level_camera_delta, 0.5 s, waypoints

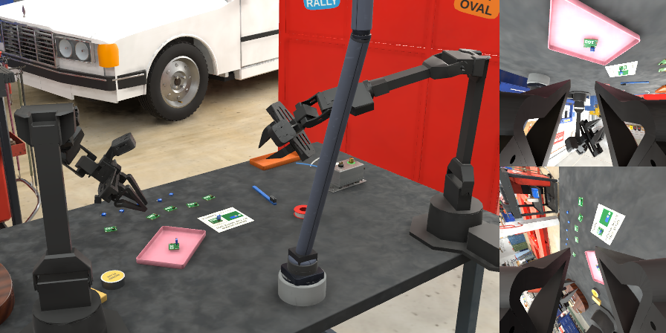R 34 576 1522, -65 68 34, 56 73 -38, 30. L -248 653 1391, 75 66 9, -13 0 99, 30. Camera 783, 0 38 93, 100 1 0

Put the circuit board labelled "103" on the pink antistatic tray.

R499500500500499500500 L498498498
